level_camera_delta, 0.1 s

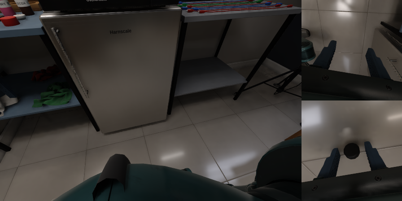R 378 932 138, 0 98 20, -97 5 -25, 50. L -439 270 254, 1 100 0, -8 0 100, 60. Base. Head -13 46. Camera 950, 0 72 70, 100 0 0

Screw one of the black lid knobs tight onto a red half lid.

R500500499500500500460 L500500500 B500500500
